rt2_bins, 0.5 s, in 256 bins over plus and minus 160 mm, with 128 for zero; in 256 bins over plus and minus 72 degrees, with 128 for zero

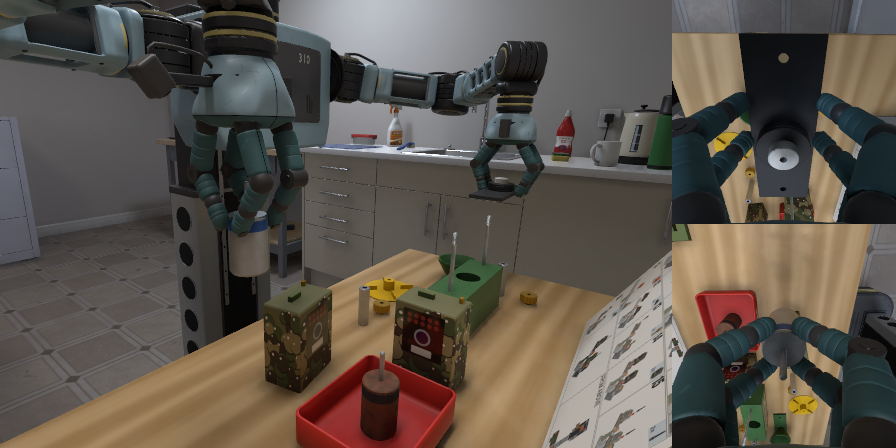R 412 -348 214, 0 0 -100, -100 1 0, 11, tips 19 -14 129, 19 14 130, -19 13 129, -19 -13 130. L 483 205 186, 0 0 -100, 100 0 0, 49, tips 18 32 131, 19 -33 131, -19 -33 131, -19 32 131. Base. Camera 693 -576 298, -60 76 -25, 78 62 2

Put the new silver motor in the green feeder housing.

0 151 214 143 128 128 128 255 128 128 128 128 128 128 128 128 128 128 128 128 128 128 128 128 128 128 176 128 128 128 128 128 128 128 128 128 128 128 128 128 128 128
